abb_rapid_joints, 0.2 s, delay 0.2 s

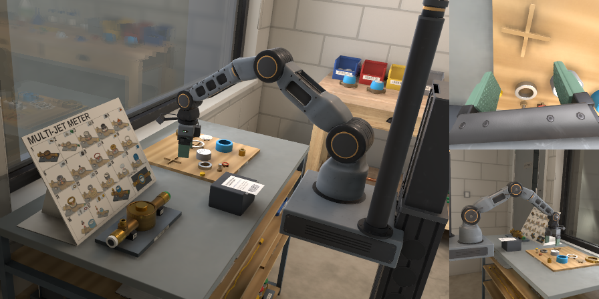R joints 8 52 75 1 52 -29, 617 -78 71, 2 1 -100, 34 -94 0, 80. Torso joints 523. Base. Camera -25 1240 694, 32 -87 -38, -92 -39 10
MoveAbsJ [8.2,51.9,75.1,0.8,52.1,-28.6], vmax, fine, tool0;
g_MoveTo 80.2;
Set_torso [523.1];
Set_base [0.0,0.0,0.0];

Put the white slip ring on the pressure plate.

MoveAbsJ [17.3,60.6,59.9,0.9,57.9,-34.0], vmax, fine, tool0;
